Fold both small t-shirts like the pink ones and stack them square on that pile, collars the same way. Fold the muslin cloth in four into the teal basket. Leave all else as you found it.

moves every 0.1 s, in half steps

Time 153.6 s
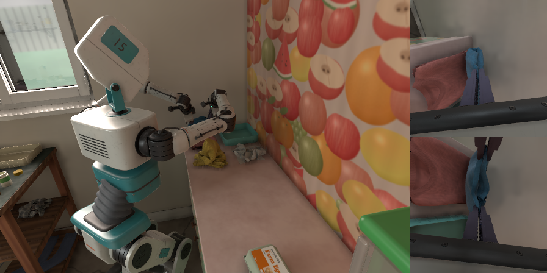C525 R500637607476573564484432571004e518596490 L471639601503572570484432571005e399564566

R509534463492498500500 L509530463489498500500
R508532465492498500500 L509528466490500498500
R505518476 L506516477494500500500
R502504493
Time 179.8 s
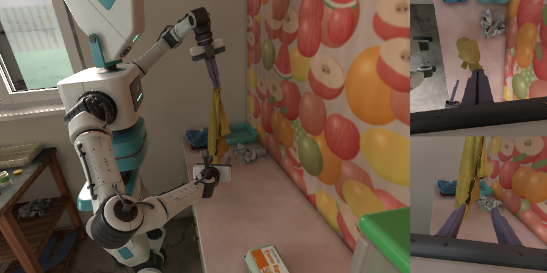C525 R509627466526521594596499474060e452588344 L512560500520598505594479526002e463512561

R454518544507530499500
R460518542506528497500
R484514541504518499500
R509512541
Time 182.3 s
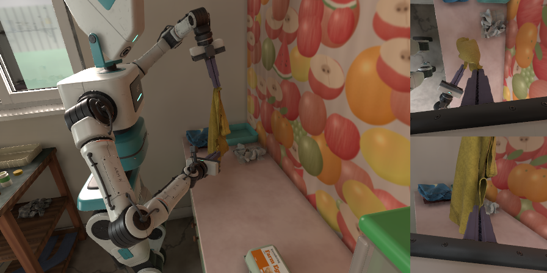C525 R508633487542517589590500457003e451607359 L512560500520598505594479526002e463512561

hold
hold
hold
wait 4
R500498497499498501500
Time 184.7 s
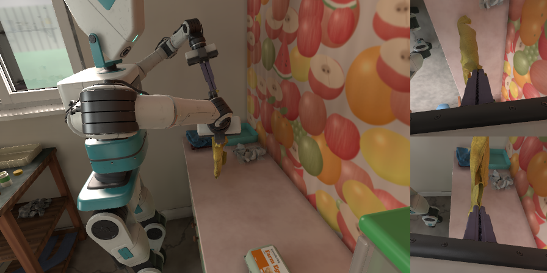C525 R510597448502570571600499498003e463530344 L508564500527591468596479520002e453526582

R511426465470488492500e494478506 L493514498483508497500
R512424466470488492500e501478510 L492514500483508497500
R511424465469488491500 L492514500482506498500
R508424465469488491500 L493516498482506498500
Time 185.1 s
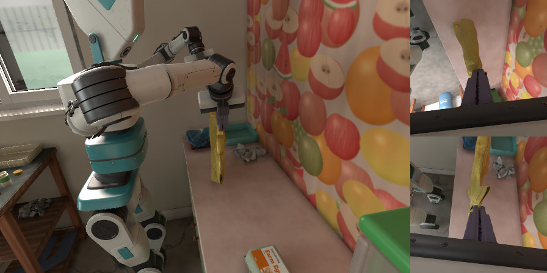C525 R513580439502585553599493507003e462524346 L506567500526585455596480517002e448533588

R505428473475492491500 L493516498483506497500
R502436482479496490500 L490516498484506498500
R500440486482496490500 L489516497484506501500
R499442487480496491500 L490518498484504501500
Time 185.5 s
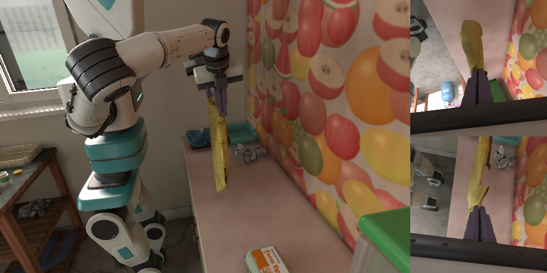C525 R513566435507592539598487513003e461514351 L504571499525579443597481516002e443540593

R500442489480498491500e490454527 L490518498484504501500
R500442489482498490500 L490516498486504500500
R500458492487498493500 L493510498492504500500
hold
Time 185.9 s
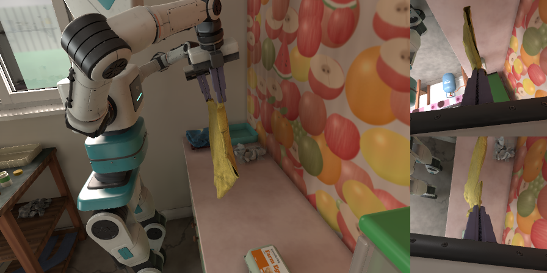C525 R513555433512595528597483515003e459506356 L502574499523573436597482515002e438544596

R501498499
hold
L500502500500500500500
hold
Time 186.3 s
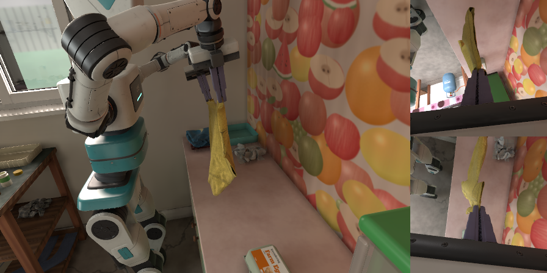C525 R513555433512595528597483515003e459506356 L502574499523573436597482515002e438544596

hold
hold
hold
hold
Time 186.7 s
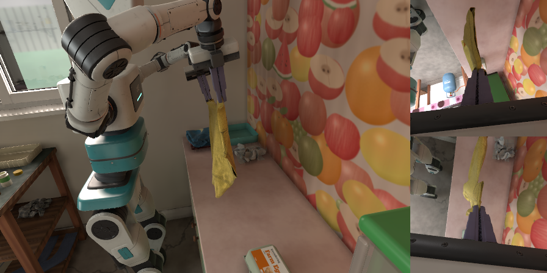C525 R513555433512595528597483515003e459506356 L502574499523573436597482515002e438544596

hold
hold
hold
hold
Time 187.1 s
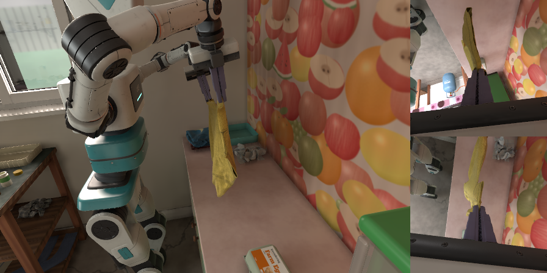C525 R513555433512595528597483515003e459506356 L502574499523574436597482515002e438544596

hold
hold
hold
hold
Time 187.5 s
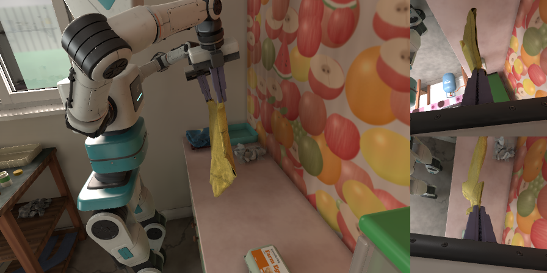C525 R513555433512595528597483515003e459506356 L502574499523573436597482515002e438544596

hold
hold
hold
hold
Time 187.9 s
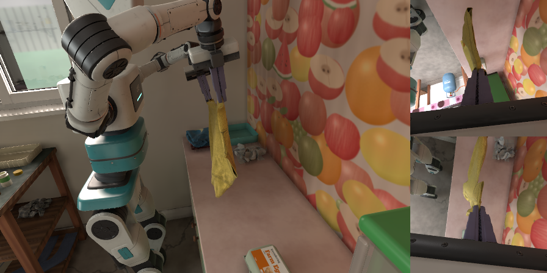C525 R513555433512595528597483515003e459506356 L502574499523573436597482515002e438544596

hold
hold
hold
hold
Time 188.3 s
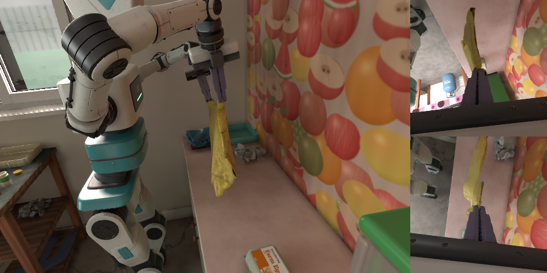C525 R513555433512595528597483515003e459506356 L502574499523573436597482515002e438544596

hold
hold
hold
hold
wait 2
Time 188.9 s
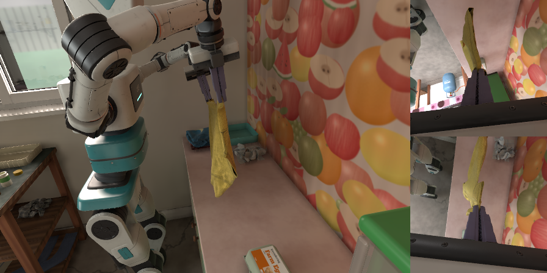C525 R513555433512595528597483515003e459506356 L502574499523574436597482515002e438544596

R531502501502500493500 L530504502500500497500
R561506503502502487500 L559508504500502492500
R573508504500502486500 L572512503500502492500e534502484
R573506504502502484500 L569512503502502490500e531498484
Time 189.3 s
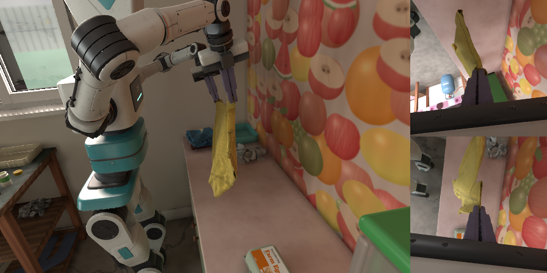C525 R524556433519594528596477514003e462507358 L513576499525573436597479514002e443545593

R569504503502502484500 L566510503502502490500e533502482
R568504501502502484500 L568508501502500490500e530502482
R571504504502502484500e515502516 L569510503502500490500
R571504504502502484500e517500514 L569510503500502489500
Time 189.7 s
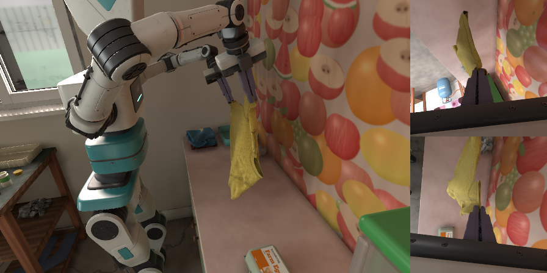C525 R539557434529591529593466513003e467508362 L528578500529571436595472512002e451545589

R568504504502502484500e520504515 L569510503500502489500
R569506503503504483500e520508515 L569512503502500490500
R572504503503504483500e521510516 L569510503502500490500
R571502504502502484500e521510519 L566510503502502490500
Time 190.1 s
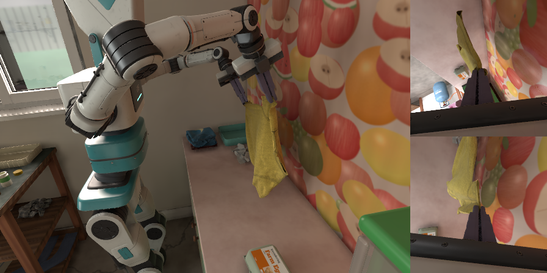C525 R555558435540587530589455510003e471509366 L543581500533569436593465510002e458547583

R571504504502502484500e522510520 L568510504502502490500
R569504503502502484500e521512519 L569510503502500490500
R569504503502502484500e522514520 L568510501502500490500
R569504503503502486500e524514522 L569510503502500490500
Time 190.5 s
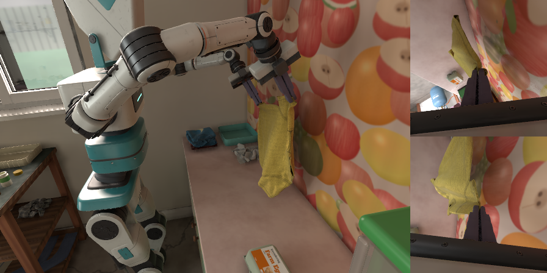C525 R570560436549581530584446509003e477512371 L558583501537568436591459508002e466549575

R569504503503502486500 L569510503500500489500
R561504503502502484500 L561512503500500492500
R520508500500502494500 L525512500
R477510497500502506500 L487512498
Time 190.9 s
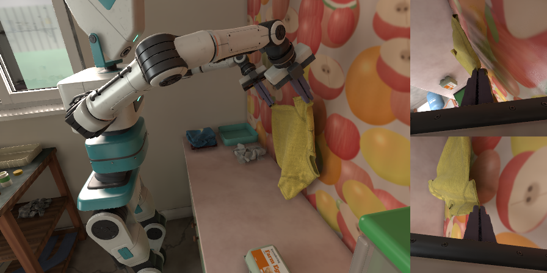C525 R581561436556577531580440507003e481515374 L570586501539566436589454508002e472551568

R458510496498500510500 L469512499500500500500
R455512496500500511500 L466514499500502503500
R458516496500500511500 L469516497500502506500
R458516496498500513500 L469514497
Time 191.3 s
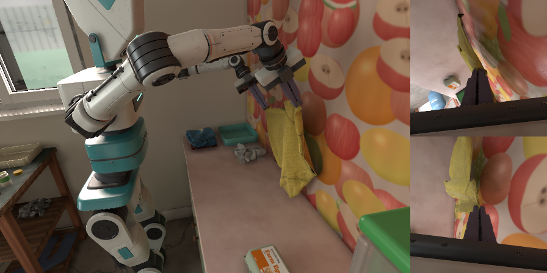C525 R572564435550581530584446507003e478514371 L563589501538567436589456508002e469553573

R455512496498500513500 L469514497500500503500
R456514498500500511500 L468516498499500504500
R458524496500500508500 L466522497
R459532495498500507500 L465530498500500503500
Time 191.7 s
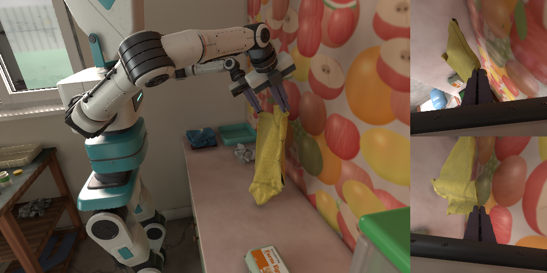C525 R563568435543585529588453507003e475513367 L556593500537567436590458508002e464555578

R459532498500500506500e486498483 L463534496
R459532498500500506500e486498483 L463534496e478504521
R458532496500500506500e488502481 L463532496500502503500
R459534495500500506500e488504481 L463530496
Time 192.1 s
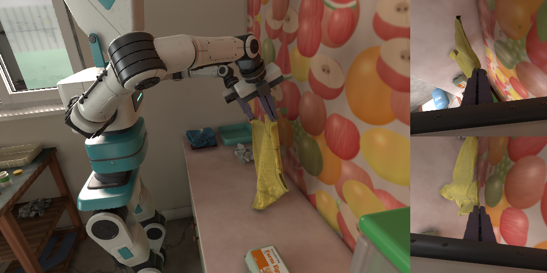C525 R553575434540587529590456507003e472513362 L548600499536568436591459508002e460556582

R460534496500500506500 L462534498500500503500
R459534498498500507500 L462534498500500503500
R458532496498498507500 L463534496
R459532495500498506500 L463534496
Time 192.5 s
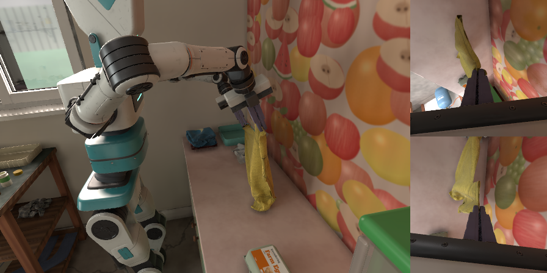C525 R544583433536589529591460508003e470515359 L540607498535568436592461508002e455559586

R459534495500500506500e495524477 L463534496500500503500
R459534498500500506500 L465532498
R460532496501500507500 L465534498500500503500
R462530495498500507500 L465532498
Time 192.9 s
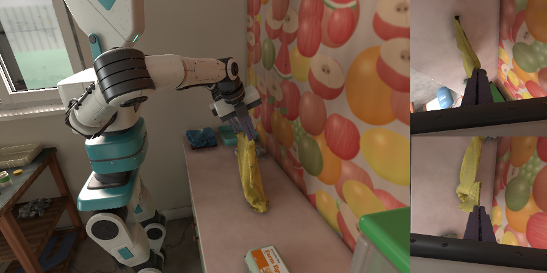C525 R535590432533590529593464508003e468519354 L531615498534569436592462508002e451561589

R476520498499500504500 L479518498
L493506498
R500500500
hold
